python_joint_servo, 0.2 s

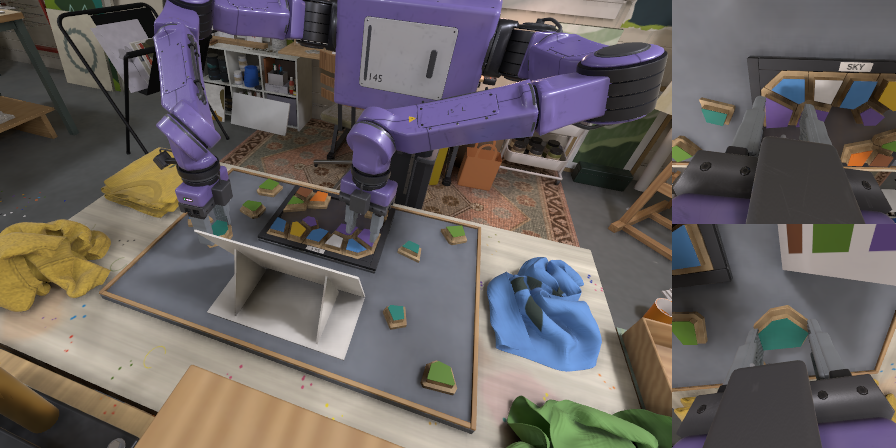R joints 105 43 59 89 -55 -82 -33, 555 -243 84, 1 0 -100, 99 13 1, 53. L joints 100 23 69 105 -61 -84 97, 435 29 84, 0 0 -100, -10 -99 0, 42. Torso joints 786. Base. Camera 930 149 552, -70 -25 -67, -37 93 4
right.servo_j([1.826, 0.751, 1.024, 1.551, -0.962, -1.425, -0.578])
right.gripper.move(0.053)
left.servo_j([1.746, 0.410, 1.196, 1.830, -1.068, -1.461, 1.694])
left.gripper.move(0.042)
torso.move(0.786)
base.move(0.000, 0.000, 0.000)

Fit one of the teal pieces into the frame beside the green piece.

right.servo_j([1.937, 0.817, 0.929, 1.794, -1.007, -1.379, -0.122])
right.gripper.move(0.050)
left.servo_j([1.744, 0.558, 1.183, 1.739, -1.035, -1.497, 1.625])
left.gripper.move(0.056)
